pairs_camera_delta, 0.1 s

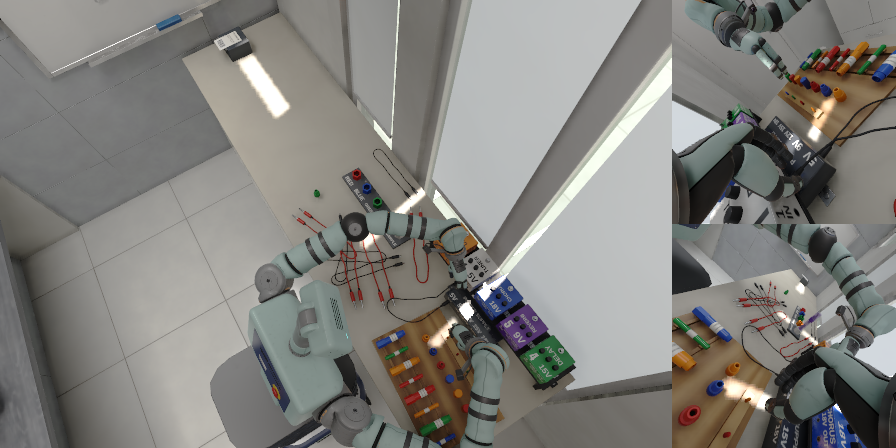R 363 350 1306, 8 42 90, -35 -84 42, 18, tips 13 24 104, 18 55 105, 4 55 105. L 388 184 1419, 9 42 90, -40 -81 42, 21, tips 13 -23 104, 18 -56 105, 3 -56 105. Base. Camera 1509, -8 -42 -90

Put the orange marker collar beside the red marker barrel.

R: position x=+0 y=+0 z=+1 grip=+1 thumb thumb_x=+0 thumb_y=+0 thumb_z=+0 index index_x=+0 index_y=+0 index_z=+0 middle middle_x=+0 middle_y=+1 middle_z=+0 | L: position x=-31 y=-22 z=-14 rotation rx=+0.1 ry=+0.2 rz=+0.7 grip=-1 thumb thumb_x=+0 thumb_y=+0 thumb_z=+0 index index_x=+0 index_y=+0 index_z=+0 middle middle_x=+0 middle_y=+0 middle_z=+0 | base forward=+0 left=+0 turn_left=+0.0
